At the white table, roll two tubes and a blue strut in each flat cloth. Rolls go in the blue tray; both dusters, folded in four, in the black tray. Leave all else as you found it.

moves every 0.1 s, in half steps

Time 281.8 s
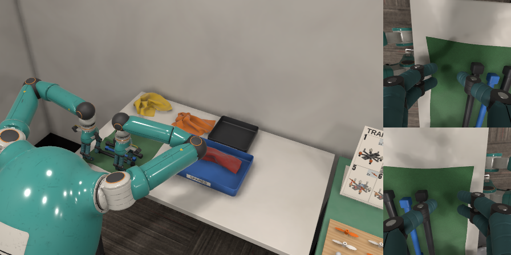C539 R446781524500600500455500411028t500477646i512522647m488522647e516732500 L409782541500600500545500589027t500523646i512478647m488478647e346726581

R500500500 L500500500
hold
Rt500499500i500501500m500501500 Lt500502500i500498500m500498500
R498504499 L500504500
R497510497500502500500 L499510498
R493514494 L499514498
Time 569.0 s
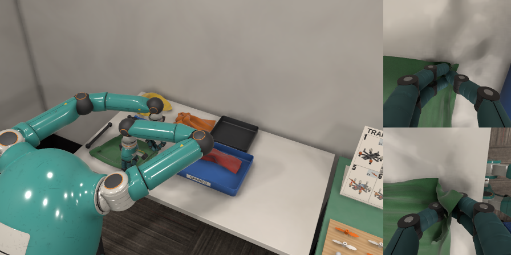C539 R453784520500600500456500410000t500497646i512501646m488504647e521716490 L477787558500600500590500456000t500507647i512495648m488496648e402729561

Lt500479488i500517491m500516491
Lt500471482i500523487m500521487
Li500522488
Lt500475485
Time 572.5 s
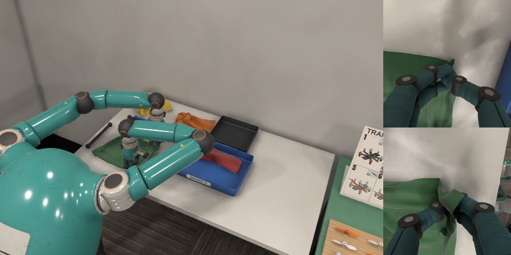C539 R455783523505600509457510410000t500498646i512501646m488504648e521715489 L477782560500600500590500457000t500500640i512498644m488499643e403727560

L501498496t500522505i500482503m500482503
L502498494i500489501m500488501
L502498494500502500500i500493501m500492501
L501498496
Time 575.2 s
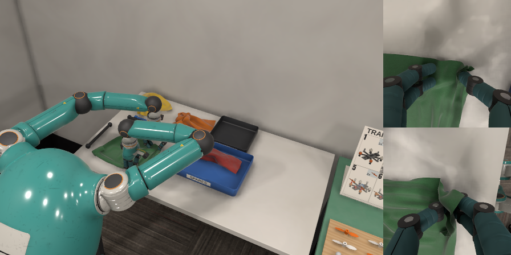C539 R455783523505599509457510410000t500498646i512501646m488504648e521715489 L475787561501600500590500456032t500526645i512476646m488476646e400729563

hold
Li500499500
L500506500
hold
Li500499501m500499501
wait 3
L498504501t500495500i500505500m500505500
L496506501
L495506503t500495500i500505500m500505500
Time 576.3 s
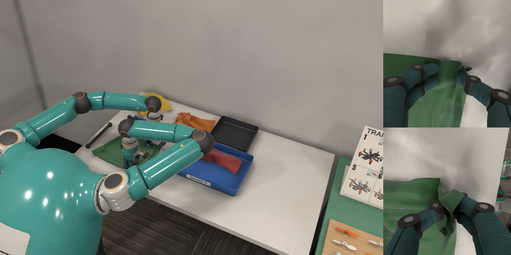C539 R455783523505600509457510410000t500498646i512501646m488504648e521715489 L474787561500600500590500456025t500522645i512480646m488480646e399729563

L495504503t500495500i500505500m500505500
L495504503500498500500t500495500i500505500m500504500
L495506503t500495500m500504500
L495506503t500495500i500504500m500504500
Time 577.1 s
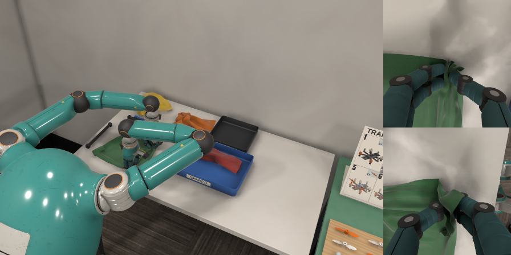C539 R455783523505600509457510410000t500498646i512501646m488504648e521715489 L473788562501600500590499456005t500511645i512489646m488489646e397729565

L493506504t500496501i500504501m500504501
Lt500496500i500504500m500504500
Lt500495500i500505500m500505500
L498506501t500499500i500506500m500505500
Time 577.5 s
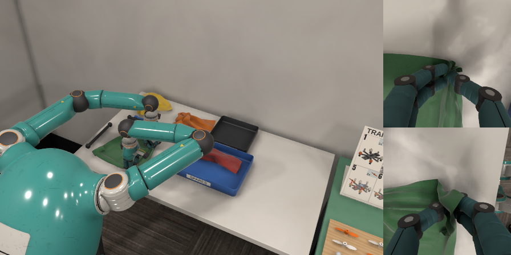C539 R455783523505599509457510410000t500498646i512501646m488504648e521715489 L472787563501600500590499456000t500507646i512493647m488493647e396729565

Lm500505500
Li500506499m500506499
L500506500t500488495i500508496m500508496
Lt500479489i500515492m500514492
Lt500471483i500520488m500520488
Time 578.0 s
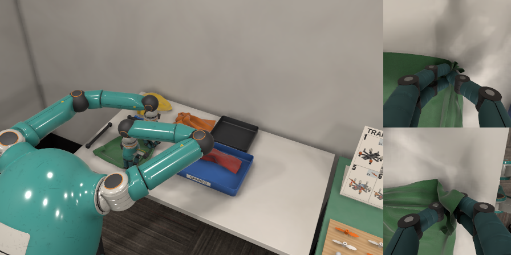C539 R455783523505600509457510410000t500498646i512501646m488504648e521715489 L472787563501600500590499456000t500507646i512496647m488497646e396729566

hold
Lm500519489
Lt500474484
L499500502
R499502502502500501500 L499490504
R499498504e496492501 L499482504502502501500
R498492506 L497480503
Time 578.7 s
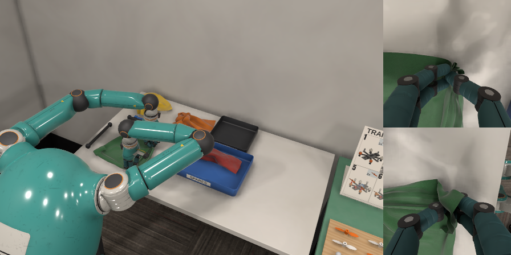C539 R455783524504599510457511411000t500498646i512501646m488504648e521715489 L471785563500600501590500456000t500506645i512496647m488497646e396728565

R496484505 L497482503504500499500
R496484505501500498500 L496484505
R496482505502500499500 L496480505502498499500
R496480505 L494478507503498497500
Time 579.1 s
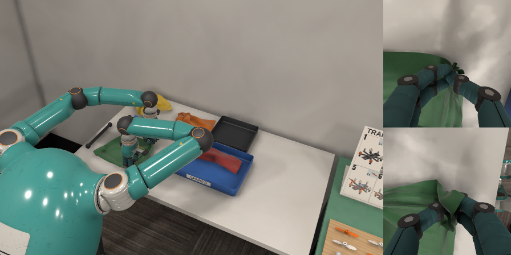C539 R455780525505599510457512411000t500498646i512501646m488504648e520713490 L471782564501600503590500456000t500506645i512496647m488497646e395726566

R498478508502500499500 L494478507505498497500
R496476507502498499500 L494476507505498497500
R496476507502498499500 L494476507505498497500
R496474507502498499500 L493474509505498497500
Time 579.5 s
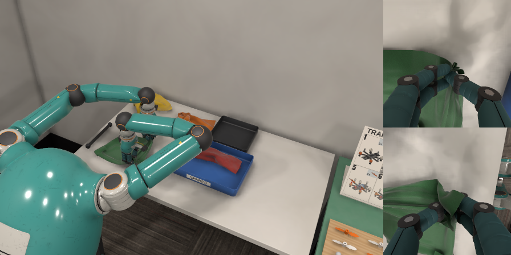C539 R454775526506599512458514410000t500498646i512501646m488504648e519710490 L469777566503600507591500458000t500506645i512496647m488497646e393722567

R495472509502498499500 L491472508507498498500
R493470509503498497500 L491470510507496498500
R493468509505498497500 L491468510505496497500
R493468509505498497500 L491468510505496497500
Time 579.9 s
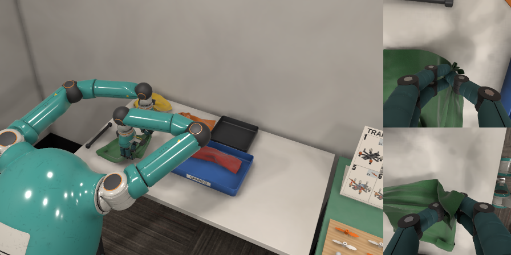C539 R453768528507599515459517410000t500498646i512501646m488504648e517707490 L468770568505599511592500460000t500506645i512496647m488497646e390719568

R495466509505496497500 L488466511507494496500
R493464510505496497500e488474499 L486464513508492494500
R495462511505494495500 L482460513508492494500
R495458511508492494500 L479458517508490494500
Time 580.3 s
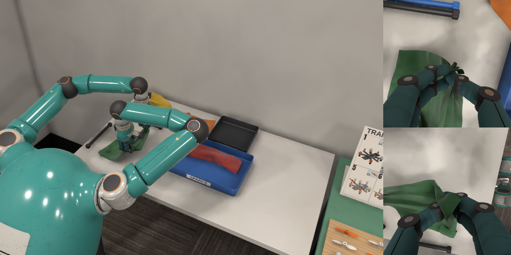C539 R452761530509598519463521410000t500498646i512501646m488504648e515702490 L465762571508598517594498465000t500506645i512496647m488497646e386714569

R497456512510492493500 L478456519508488494500
R497456512509490492500 L476456518508484494500
R497454510509490492500 L474454518509482492500
R497454510509490492500 L473454515509482490500
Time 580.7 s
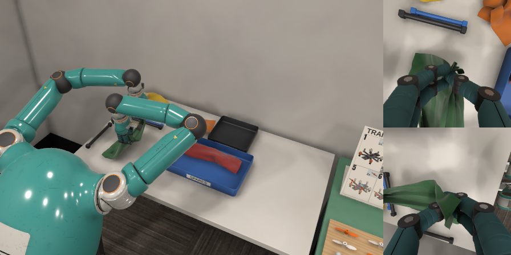C539 R451751533513596527471529409000t500498646i512501646m488504648e513698490 L460753575511596524597495475000t500506645i512496646m488497646e380709570

R498456508509488490500 L471456515507482490500
R500456506509488490500 L471456513507482491500
R500456506509488492500 L470456510507480490500
R503456505507488491500e493478488 L469456508508478488500
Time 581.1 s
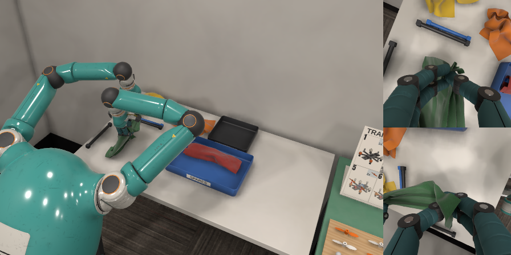C539 R451741535516593534481537409000t500498645i512501646m488504648e511694489 L454743578515594531599488488000t500506645i512496646m488497646e372704571

R503456503507486490500 L465456505506476487500
R504456501505484489500 L462456502504476487500
R506456502505484489500 L460456501504474485500
R508456502505484489500 L459458499505470483500
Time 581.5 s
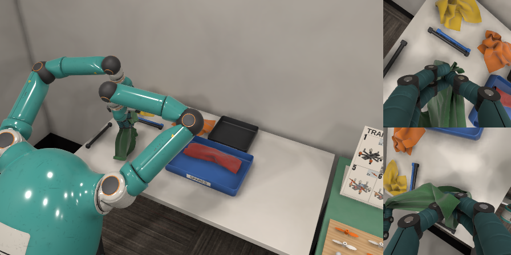C539 R452731535519590540494542409000t500498645i512501646m488504648e510690486 L446733579519591538597478505000t500506645i512496646m488497646e364699572

R510458503506484487500 L458458494505470483500
R509462505504484487500 L459460490503470482500
R509464505503484488500 L462466489501472482500
R509468505503484488500 L464470488501472484500e465480492
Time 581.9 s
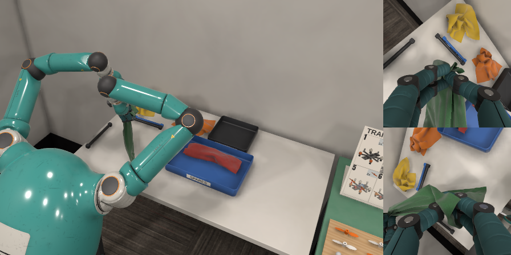C539 R454723536522586545509544411000t500498645i512500646m488504648e509688485 L437725577522587545590464526000t500505645i512496646m488497646e355696571

R512474503503486488500 L466472486501474484500
R512478503503488490500e501492488 L471476484499474483500
R512480503503488490500 L474480482499476483500
R510480503502488492500 L474482482498478485500
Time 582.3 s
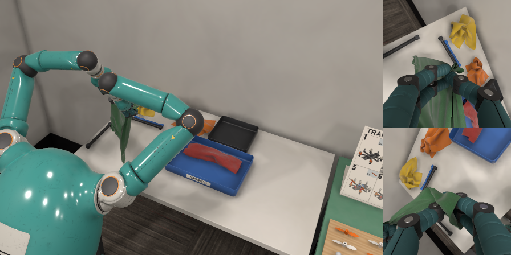C539 R456718537524584549521545413000t500498645i512500646m488504648e510687482 L431719574524584549578453542000t500505645i512496646m488497646e349692570

R508482502502488492500 L473484480496478484500
R508484502502490492500 L475484478497478482500
R506486502502490494500 L477486479497478482500
R506486502503490497500 L477486477496480484500
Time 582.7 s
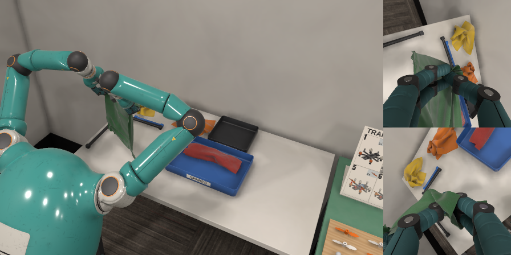C539 R458714538524582552531545416000t500498645i512500646m488504648e511687481 L425716569527582551563445554000t500505645i512497646m488497646e344690568

R506488502503492497500 L480488476496482484500
R504490499502492494500 L480490476494482484500
R502492501502492494500 L482492476494482484500
R502492501503494497500 L484492477496484486500
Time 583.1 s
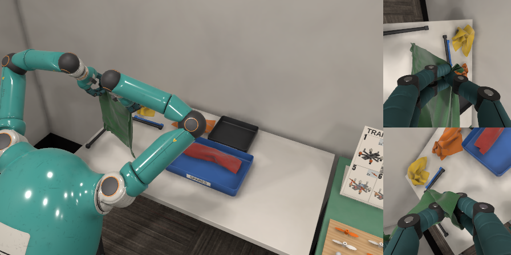C539 R458712538523580555537545419000t500498645i512500646m488505648e511687480 L421714564530580552548440564000t500505645i512497646m488497646e340689567

R504494501502494499500 L484494477496486486500
R504496501502494499500 L485496479494486486500
R502498501501494498500 L487496482493486488500
R502498501501494498500 L489496480494488490500
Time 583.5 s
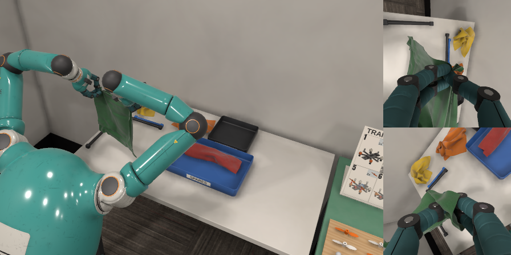C539 R459711538521579558542546422000t500498645i512501646m488505648e512688479 L418712560532579552535439571000t500505645i512497646m488497646e338688566

L492498485496492493500
R501498498
L498500499500498500500
hold
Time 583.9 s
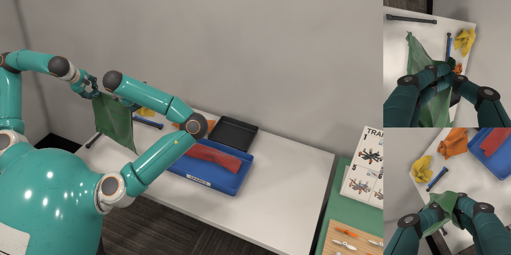C539 R459710538521579558543546422000t500498645i512501646m488504647e513688478 L417712558533579552530439573000t500505645i512497646m488497646e337687566

R502500501
hold
hold
hold
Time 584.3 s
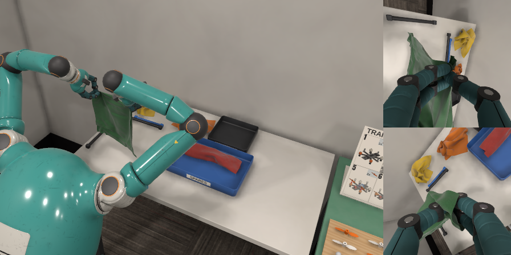C539 R459710538521579558543546422000t500498645i512501646m488504647e513688478 L417712558533579552530439573000t500505645i512497646m488497646e337687566

hold
hold
hold
hold
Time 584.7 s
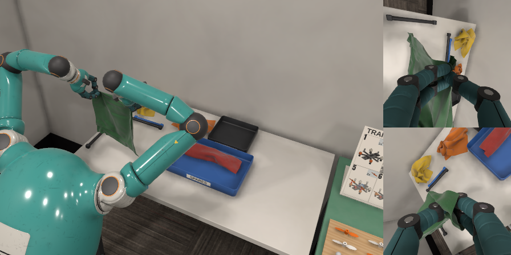C539 R459710538521579558543546422000t500498645i512501646m488504647e513688478 L417712558533579552530439573000t500505645i512497646m488497646e337687566

hold
hold
hold
hold
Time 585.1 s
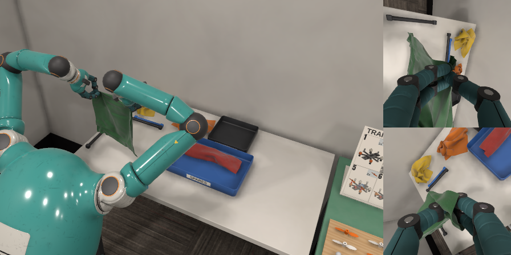C539 R459710538521579558543546422000t500498645i512501646m488504647e513688478 L417712558533579552531439573000t500505645i512497646m488497646e337687566

hold
hold
hold
hold
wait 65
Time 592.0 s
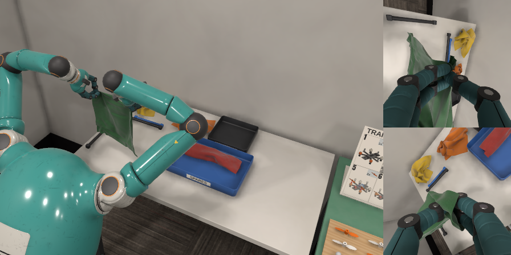C539 R459710538521579558543546422000t500498645i512501646m488504647e513688478 L417712558533579552530439573000t500505645i512497646m488497646e337687566

hold
hold
hold
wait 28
R496504491 L494502490
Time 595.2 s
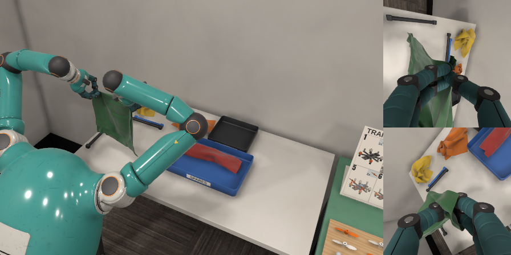C539 R459710538521579558543546422000t500498645i512501646m488504647e513688478 L417712558533579552530439573000t500505645i512497646m488497646e337687566

R492508483 L491504481498500499500
R490508478498500499500 L488506476496500501500
R488508476496500501500 L488508476e494492492
R488510478493502502500 L488510476497500503500
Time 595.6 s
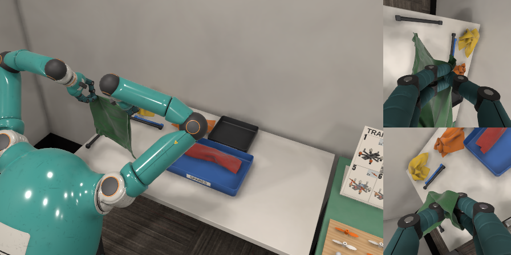C539 R457712533520580557543545421000t500498645i512501646m488504647e512688478 L415714552532580551531440574000t500505645i512496646m488497646e337686565

R488512478493502502500e497492495 L490512476495500505500
R490514478493500502500 L490514478495500505500
R491516479493500502500 L491516481495500505500
R492518483493502502500 L492516483493500504500
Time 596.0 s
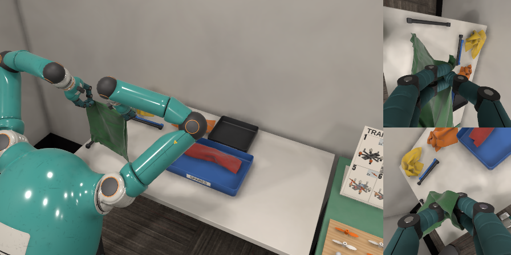C539 R454715529519583553541542419000t500498645i512501646m488504647e512686477 L413717548529583548533445576000t500505645i512497646m488497646e337685564

R493520488491502502500 L494520486492500506500
R494520492489502503500 L496522491492500506500
R497522495489502503500 L497524495491500508500
R500526500489502503500 L500526500491502510500
